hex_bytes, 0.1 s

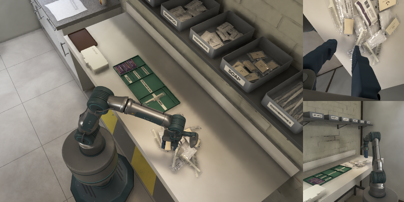R 124 1306 622, 1 100 2, 98 0 -17, 45. Base. Camera 1422, 0 81 58, 100 0 0

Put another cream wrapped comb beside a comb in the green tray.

8008067FE8008008007FF800800800
